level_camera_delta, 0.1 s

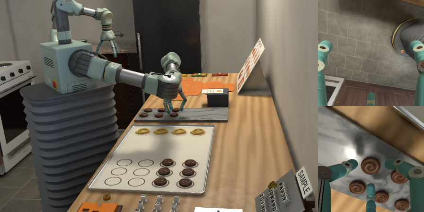R 32 598 1803, 0 100 0, -98 0 19, 56, tips 0 -36 147, 31 19 147, -31 18 147. L -343 404 2405, 0 100 0, 53 0 -85, 142, tips 0 82 147, 71 -41 147, -71 -41 147. Base. Camera 651, -2 31 95, 100 7 0

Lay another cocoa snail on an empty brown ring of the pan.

R500519501500500500493t500503500i497498500m504498499 L500500500 B500500500
